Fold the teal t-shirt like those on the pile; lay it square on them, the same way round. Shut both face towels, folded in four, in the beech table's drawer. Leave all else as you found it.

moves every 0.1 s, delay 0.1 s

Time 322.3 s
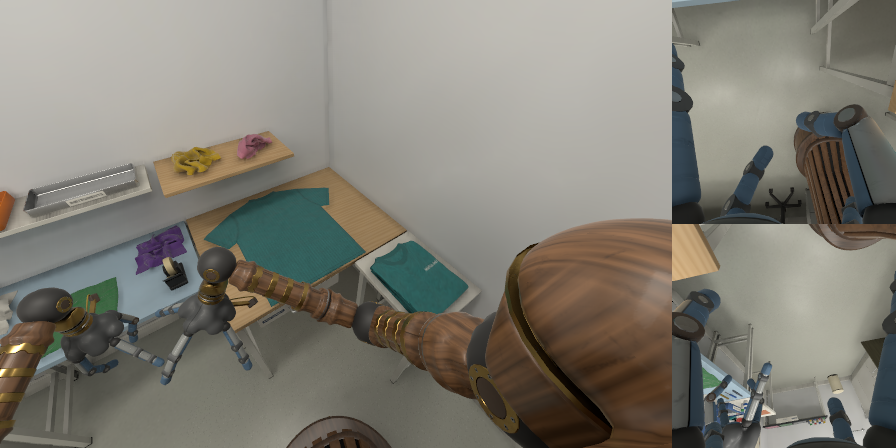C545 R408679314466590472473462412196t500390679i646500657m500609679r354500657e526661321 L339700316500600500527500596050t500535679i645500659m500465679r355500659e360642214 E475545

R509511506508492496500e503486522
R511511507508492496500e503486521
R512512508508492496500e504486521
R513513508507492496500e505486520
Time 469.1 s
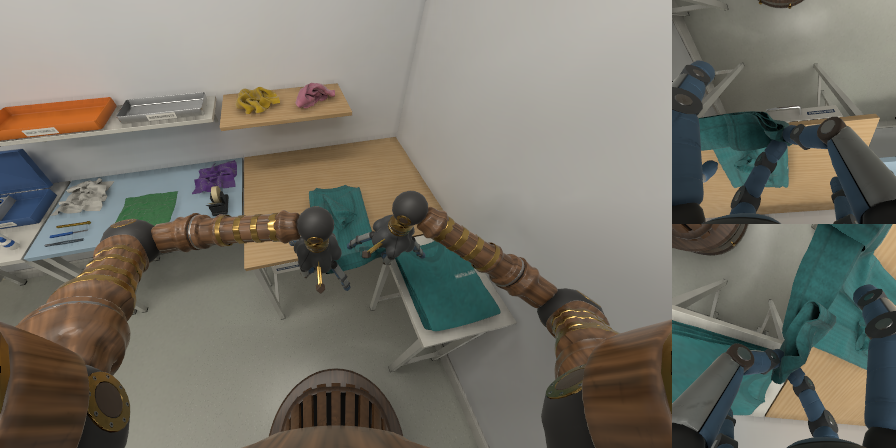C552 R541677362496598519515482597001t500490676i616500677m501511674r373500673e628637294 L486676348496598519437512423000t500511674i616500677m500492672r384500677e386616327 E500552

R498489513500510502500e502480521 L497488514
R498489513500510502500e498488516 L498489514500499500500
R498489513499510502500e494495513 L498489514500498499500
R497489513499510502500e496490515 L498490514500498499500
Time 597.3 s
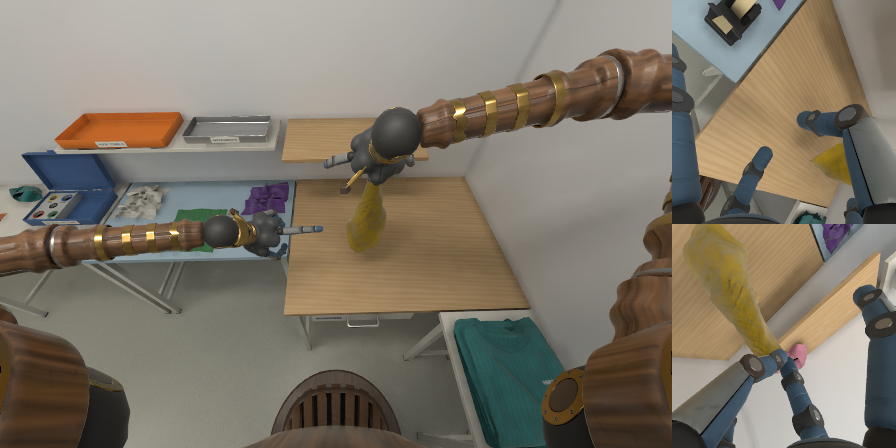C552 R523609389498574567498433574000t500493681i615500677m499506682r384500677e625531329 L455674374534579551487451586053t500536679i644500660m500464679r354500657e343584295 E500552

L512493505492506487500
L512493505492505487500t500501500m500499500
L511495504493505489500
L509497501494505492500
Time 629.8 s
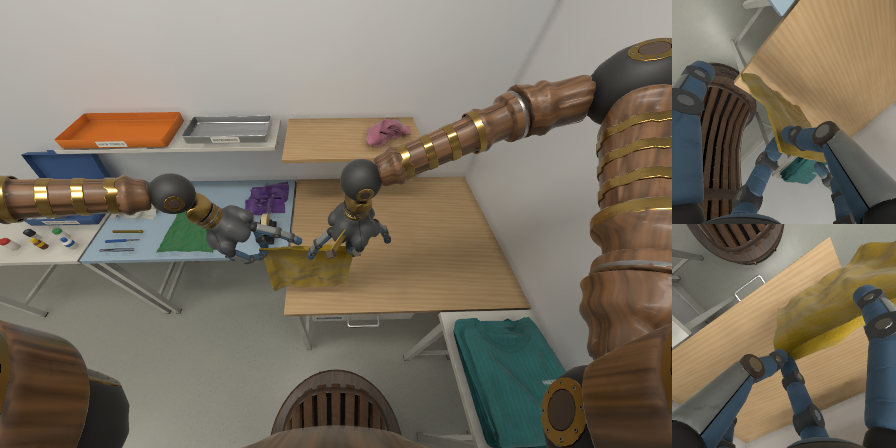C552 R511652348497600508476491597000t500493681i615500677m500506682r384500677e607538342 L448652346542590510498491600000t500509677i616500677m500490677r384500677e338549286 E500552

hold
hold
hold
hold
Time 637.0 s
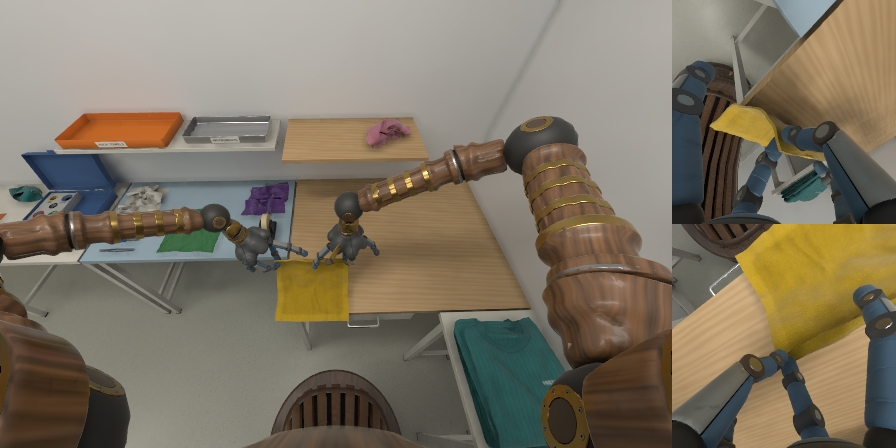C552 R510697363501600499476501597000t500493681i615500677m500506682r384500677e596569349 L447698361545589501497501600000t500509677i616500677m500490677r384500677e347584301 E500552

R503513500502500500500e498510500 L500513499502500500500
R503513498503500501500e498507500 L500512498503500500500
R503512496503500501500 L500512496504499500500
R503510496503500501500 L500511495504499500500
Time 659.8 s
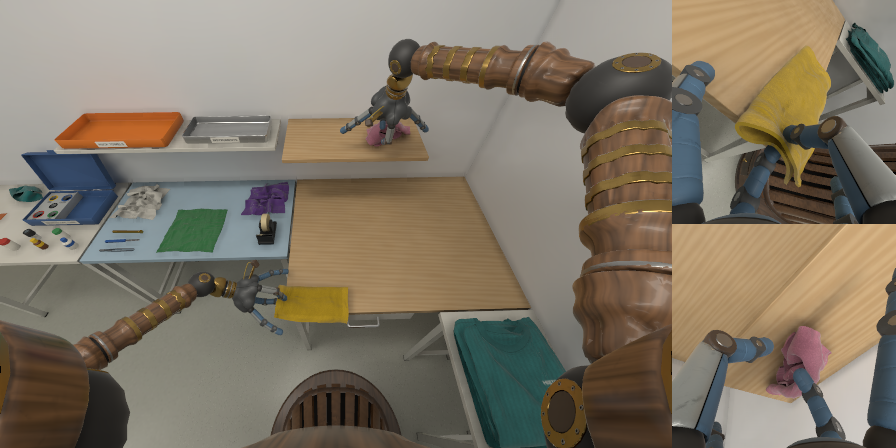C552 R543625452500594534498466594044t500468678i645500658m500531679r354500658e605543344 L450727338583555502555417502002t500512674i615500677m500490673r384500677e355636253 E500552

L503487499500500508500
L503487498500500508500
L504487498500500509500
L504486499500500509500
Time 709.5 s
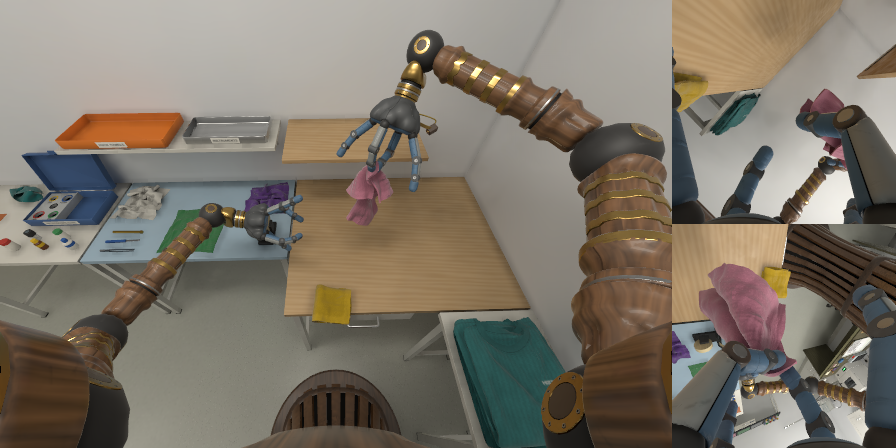C552 R527609384466583455450444434001t500490674i615500677m495510673r385500677e620565338 L467674383597525501499501600049t500534679i646500657m500465679r354500657e371643281 E500552

R501500494501496500500 L508498500499503498500
R502499493500495500500 L509498499499504497500
R501499493500495500500 L509498499500504497500
R501499493501495500500 L510498500500504497500
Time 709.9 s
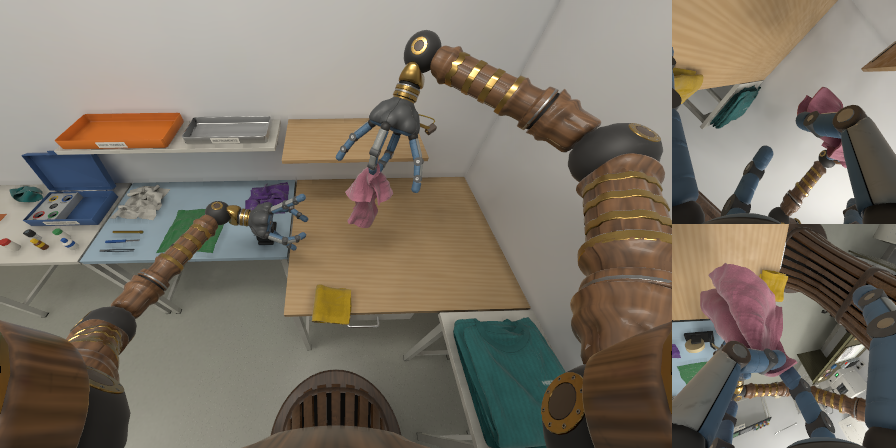C552 R527609382469583453455444430000t500490674i615500677m495510673r385500677e620566338 L471674383598521495504502600049t500534679i646500657m500465679r354500657e373643286 E500552

R501499492501495499500e496495503 L510498500499505497500m500501500
R501499492501494499500 L511498499499505497500
R501499493501494500500 L511498499499505497500
R501498492500494500500e495497503 L512497500499505496500
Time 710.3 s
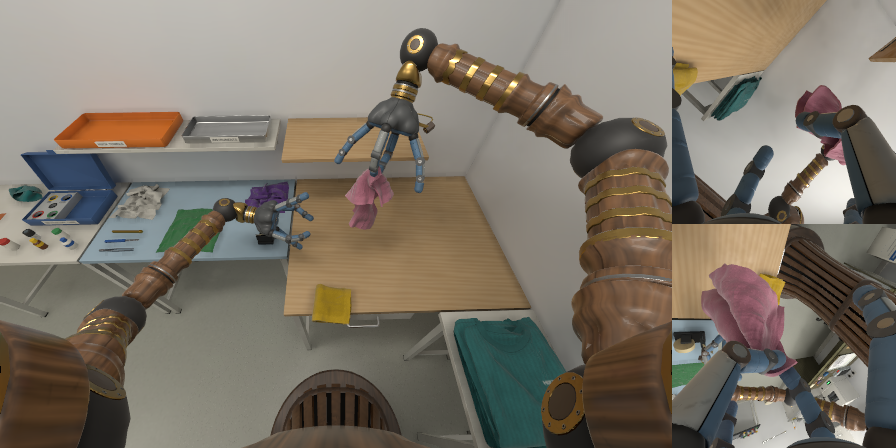C552 R528609379474584452460446426000t500490674i615500677m495510673r385500677e619563338 L475672383598516488512502599049t500534679i646500657m500466679r354500657e377642291 E500552

R501499492500494500500e495492503 L512498500500505496500t500499500
R501499492501494500500e497495502 L512498500500505496500
R501499491501494500500e496497502 L512497500499505497500e515496518
R501500491501494500500e496494502 L513498499499505497500e514500518
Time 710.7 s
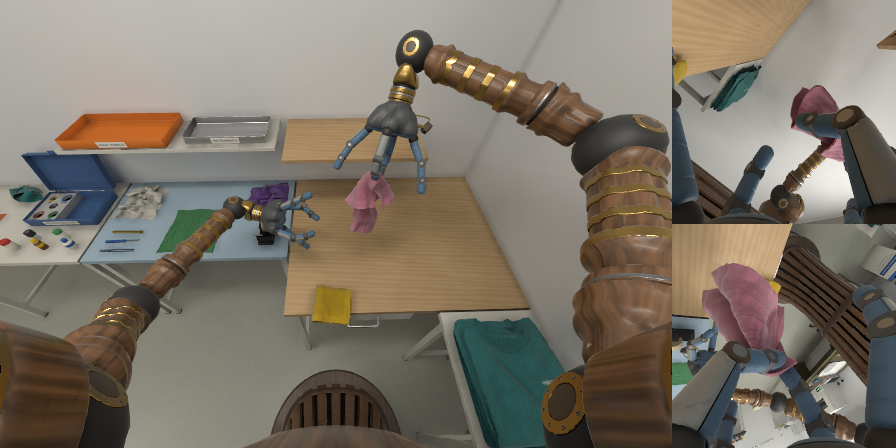C552 R528610376478584451467446422000t500490674i615500677m494509673r385500677e619563338 L480672383597510480520502598048t500533679i646500657m500466679r354500657e382643298 E500552

R501500491501494500500e496492502 L513498499499505496500e515500519
R500497492501494500500e496489502 L512496500499505496500
R500499492501493500500e494490503 L512498499499505496500m500501500
R501499492501493500500e496494502 L512498500500505496500
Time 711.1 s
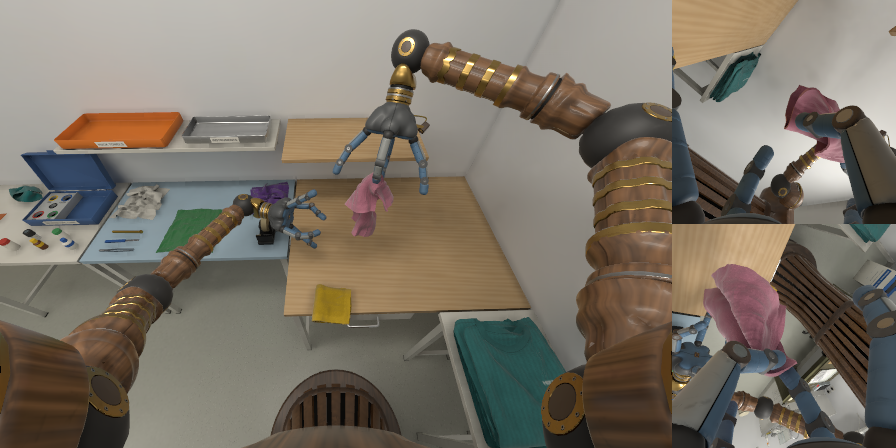C552 R528609373483585450475447419000t500490674i615500677m494509673r385500677e619557338 L486670383596505472528503596048t500533679i646500657m500466679r354500657e388641305 E500552

R501499491501494500500e495498503 L512498500500505497500
R501499491501495500500e495496503 L512498499499505497500
R501499492500495500500e494492503 L512498499499505497500
R501498493501494500500e495489502 L511497500500505497500
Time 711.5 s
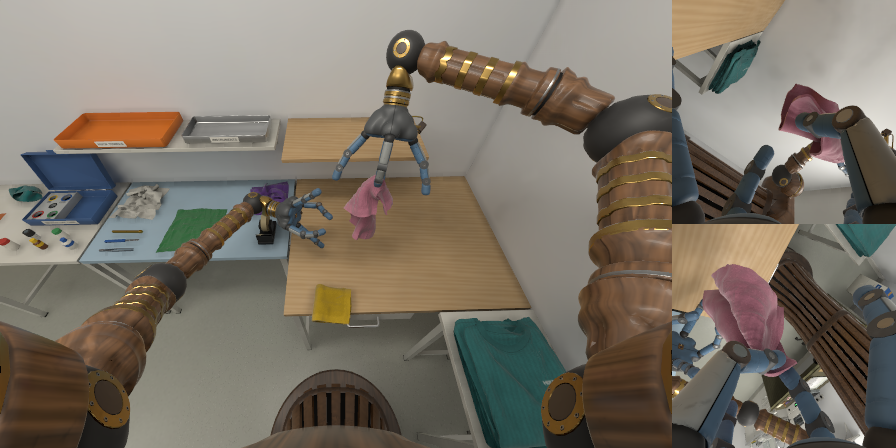C552 R529609369488586450482448416000t500490674i615500677m494509673r385500677e618555338 L491670383594499465535502593047t500533679i646500657m500467679r354500657e394640311 E500552

R501500492501494499500e496490501 L510499499499504497500t500499499m500502499
R500499492501495499500m506474480e495493502 L510498499499504497500t500499500m500501500
R500499493501495500500e496498502 L510498499500504497500
R500499494500495500500 L509498499500504497500
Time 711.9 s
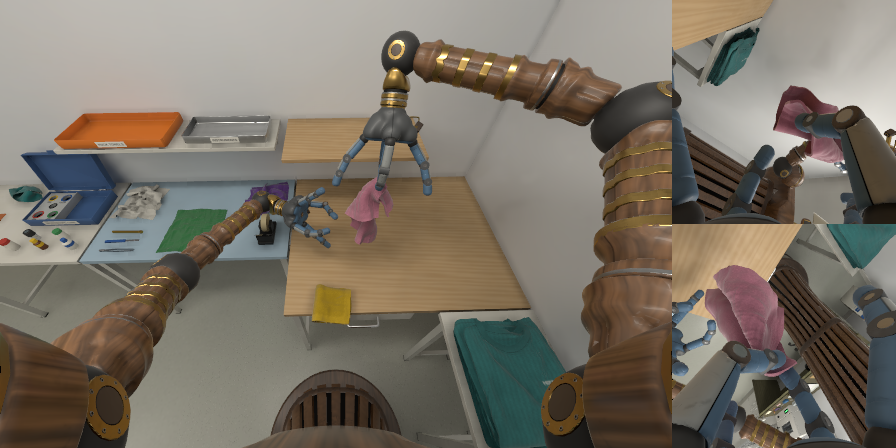C552 R529609367493586450489450414000t500490674i615500677m494509673r385500677e618550338 L495669383591494458542501591045t500532679i646500657m500468679r354500657e401638317 E500552

R501499494500496500500 L509498499499504497500
R500499494501496500500 L508498499499503498500
R500500494501497500500 L507497499500503498500
R500499495500498500500
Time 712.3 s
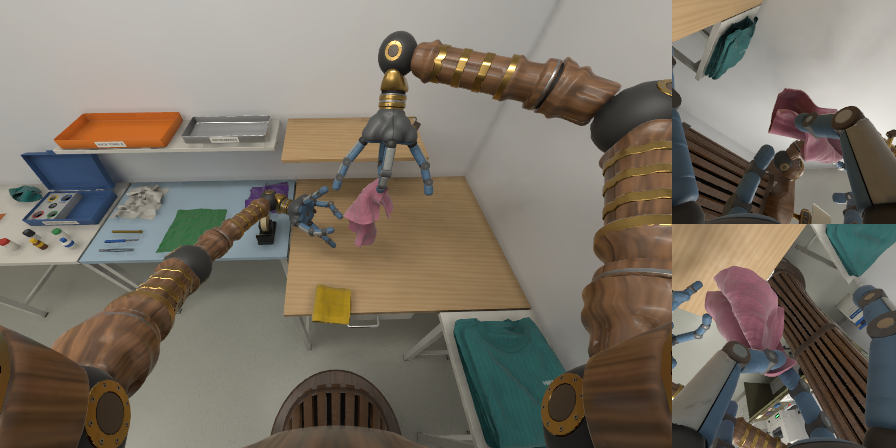C552 R530609365496587450495450413000t500490674i615500677m494509673r385500677e617549338 L499669383588490454547500588045t500532679i646500657m500468679r354500657e408636322 E500552

L501499498
hold
hold
L500499498
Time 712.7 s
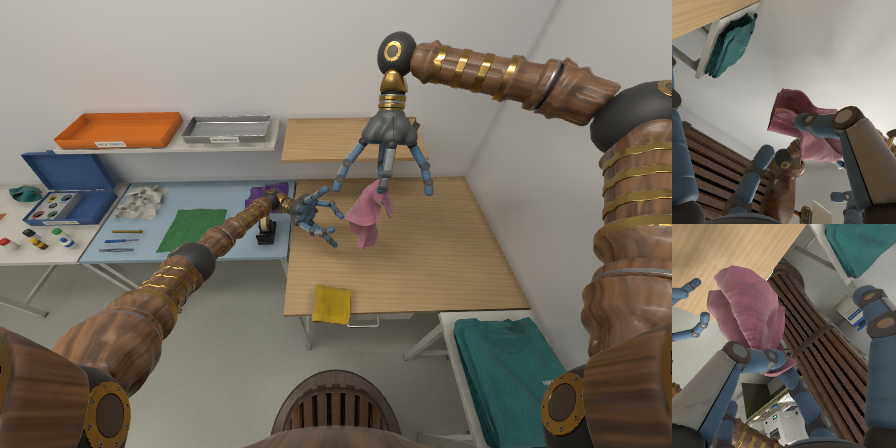C552 R530609364497587450496450414000t500490674i615500677m494509673r385500677e617549338 L499668384587490453548499588045t500532679i646500657m500468679r354500657e410635324 E500552

hold
hold
hold
hold
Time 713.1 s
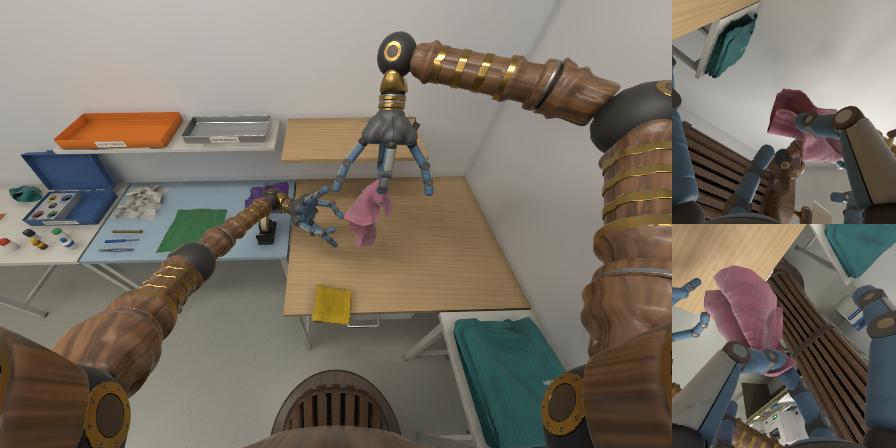C552 R530609364497587450496450414000t500490674i615500677m494509673r385500677e617549338 L499668384587490453548500588045t500532679i646500657m500468679r354500657e410635323 E500552

hold
hold
hold
hold
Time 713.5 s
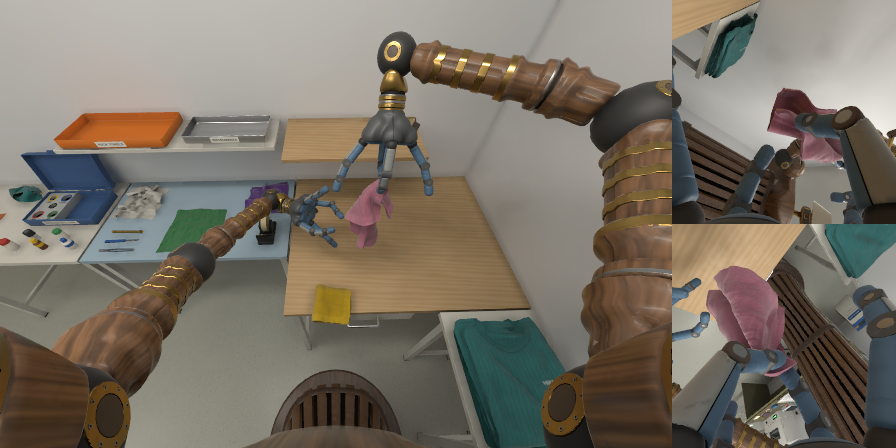C552 R530609364497587450495450414000t500490674i615500677m494509673r385500677e617550338 L499668384587490453548500588045t500532679i646500657m500468679r354500657e410635323 E500552

hold
hold
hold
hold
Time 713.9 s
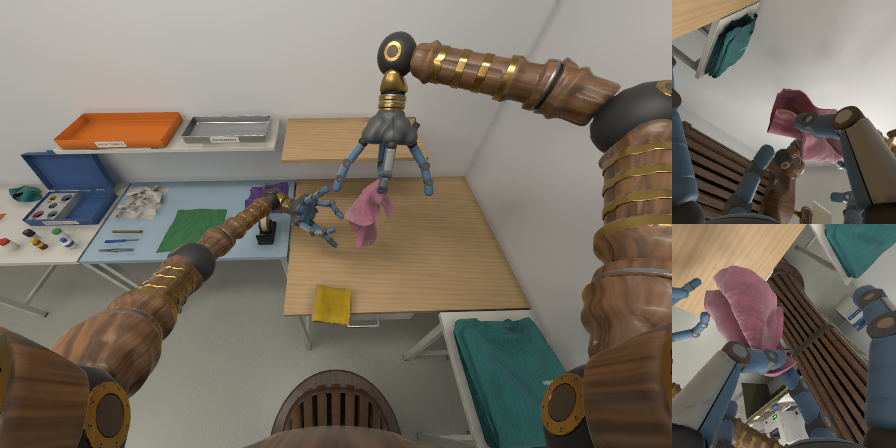C552 R530609364497587450495450414000t500490674i615500677m494509673r385500677e617550338 L499668384587490453548500588045t500532679i646500657m500468679r354500657e410635323 E500552

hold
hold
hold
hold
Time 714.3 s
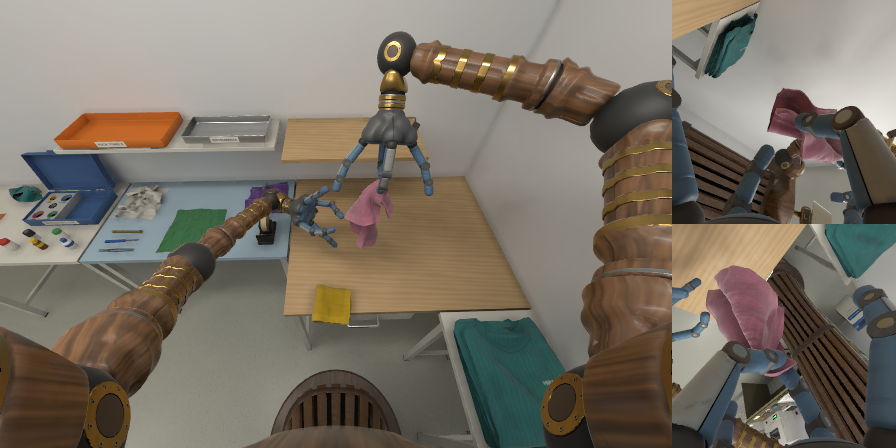C552 R530609364497587450495450414000t500490674i615500677m494509673r385500677e617549338 L499668384587490453548500588045t500532679i646500657m500468679r354500657e410635323 E500552

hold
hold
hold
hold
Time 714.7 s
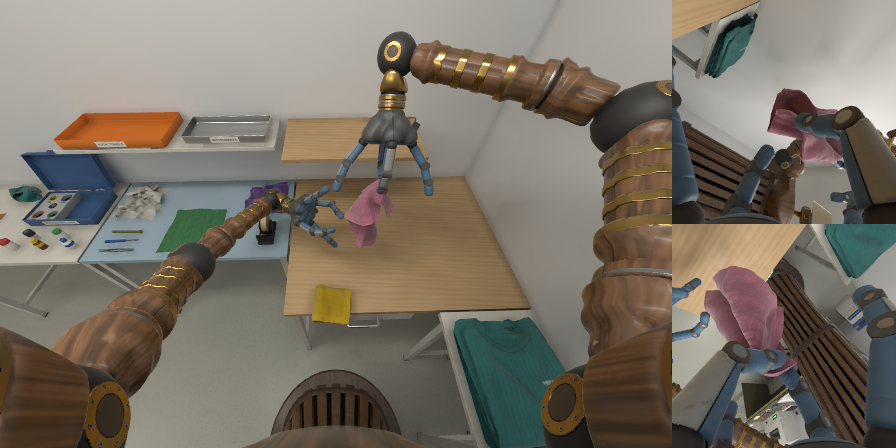C552 R530609364497587450495450414000t500490674i615500677m494509673r385500677e617549338 L499668384587490453548500588045t500532679i646500657m500468679r354500657e410635323 E500552

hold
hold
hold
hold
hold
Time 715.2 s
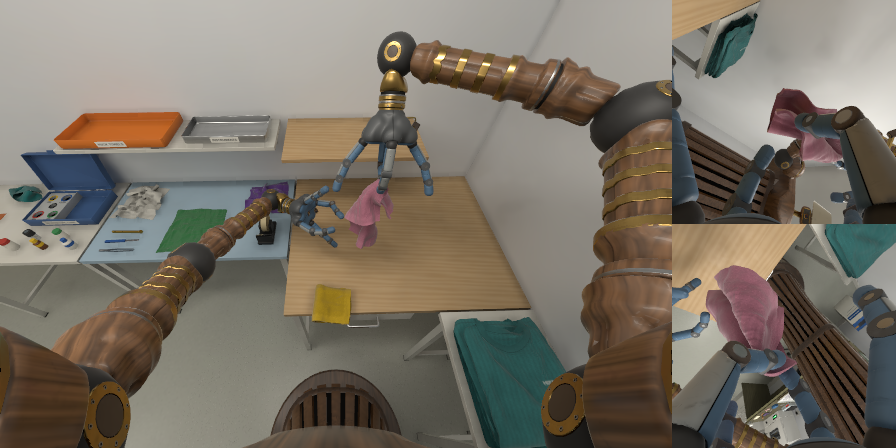C552 R530609364497587450495450414000t500490674i615500677m494509673r385500677e617549338 L499668384587490453548500588045t500532679i646500657m500468679r354500657e410635323 E500552

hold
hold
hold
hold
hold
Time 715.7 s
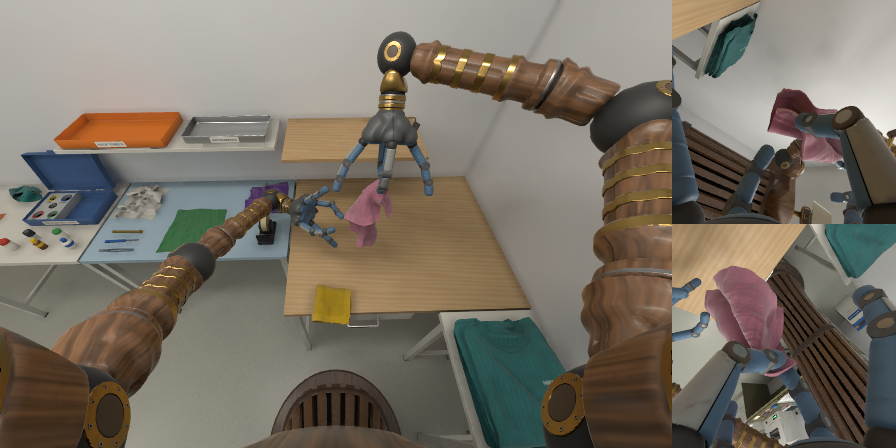C552 R530609364497587450495450414000t500490674i615500677m494509673r385500677e617549338 L499668384587490453548500588045t500532679i646500657m500468679r354500657e410635323 E500552

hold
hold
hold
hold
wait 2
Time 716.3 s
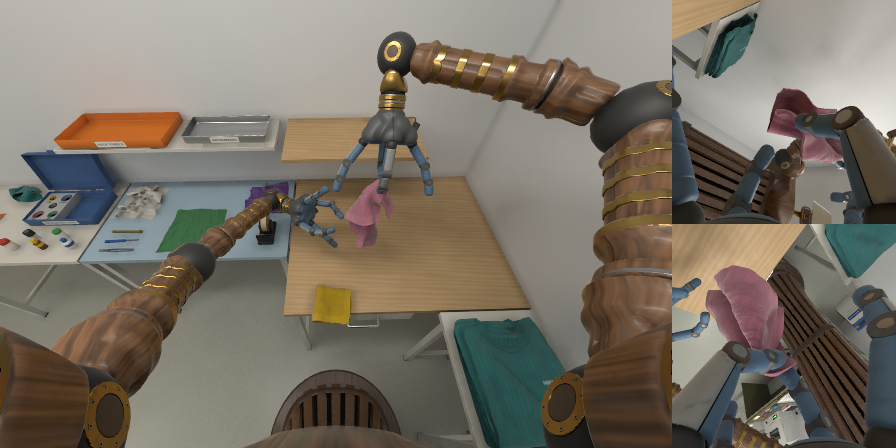C552 R530609364497587450495450414000t500490674i615500677m494509673r385500677e617549338 L499668384587490453548500588045t500532679i646500657m500468679r354500657e410635323 E500552

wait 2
L504499497t500499500m500501500
L508498496
L511498494
L513497494t500499499m500502499
L514497494t500499500m500501500
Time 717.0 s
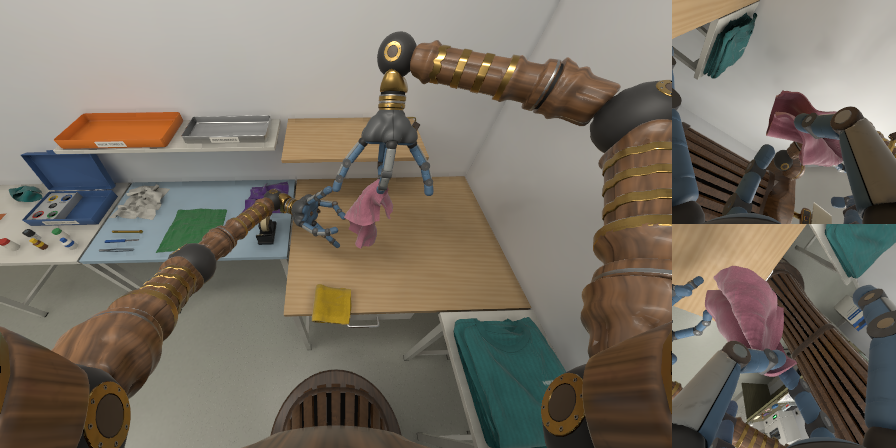C552 R530609364497587450495450414000t500490674i615500677m494509673r385500677e617549338 L503668382587490452548500588043t500531679i646500657m500469679r354500657e411636323 E500552

L514497494
L514498494
L514497494499500500500m500501500
L514497494
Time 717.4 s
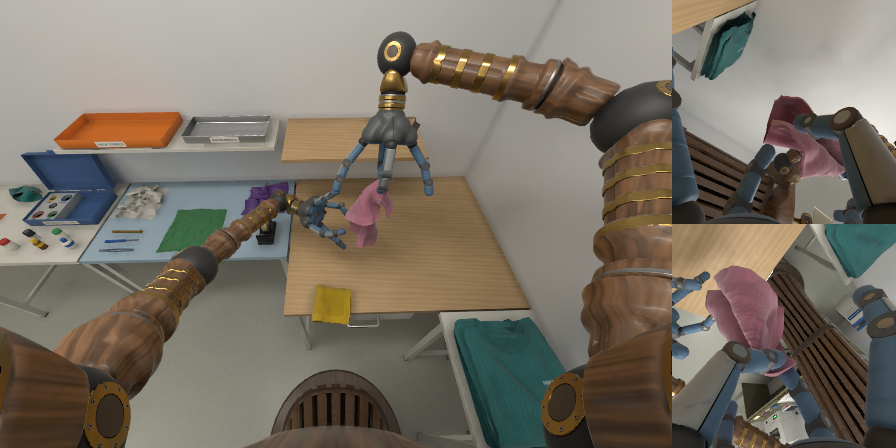C552 R530609364497587450495450414000t500490674i615500677m494509673r385500677e617549338 L509667381587490452548500588041t500531679i646500657m500469679r354500657e412638322 E500552

L513498494
L511498495
L509498495
L505498496
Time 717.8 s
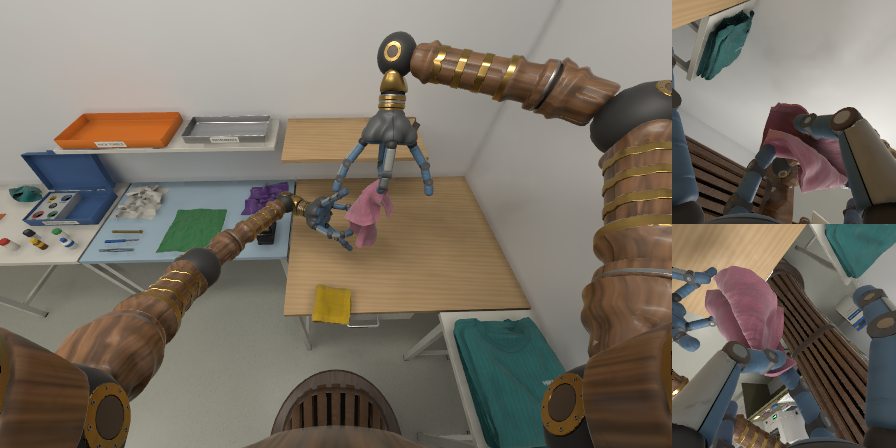C552 R530609364497587450496450414000t500490674i615500677m494509673r385500677e617550338 L515667379587489452548500588041t500530679i646500657m500470679r354500657e413639322 E500552

hold
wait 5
L499499499
hold
hold
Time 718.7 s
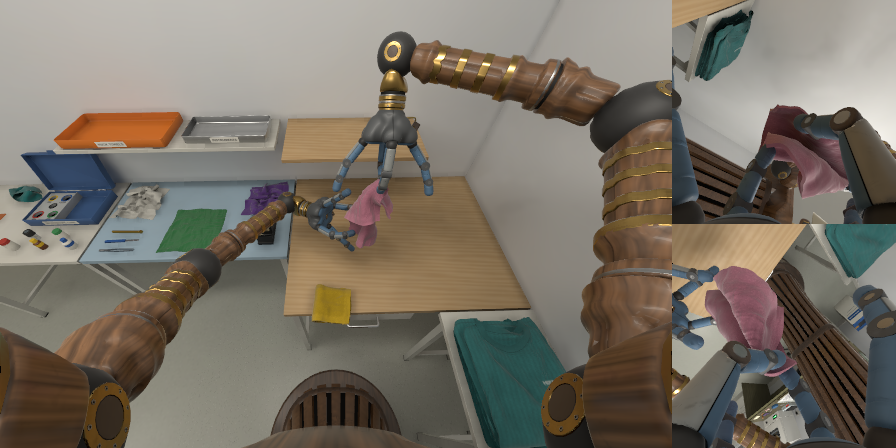C552 R530609364497587450496450414000t500490674i615500677m494509673r385500677e617550338 L516667378587489453548500588041t500530679i646500657m500470679r354500657e413639321 E500552

hold
Lt500498499m500502499
Lt500494497i497500503m500509496r502500502
Lt500498499i500500501m500502499r501500500
Lt500495498i497500503m500508497r502500502
Lt500491496i493500506m500513494r505500504
Lt500488494i491500508m500517491r507500506
